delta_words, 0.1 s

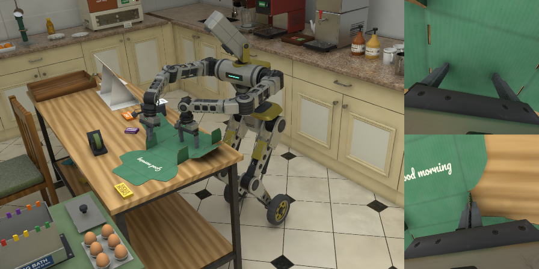R -344 922 1757, -15 98 -15, -72 0 70, 2. L -145 966 1758, 0 100 0, -72 0 70, 100. Base. Camera 1781, -4 46 88, 100 8 0

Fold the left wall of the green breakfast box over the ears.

R right 1 down 2 near 2 tipaway 0 close 1 L down 13 near 1 tipaway 0 open 1 B500500500
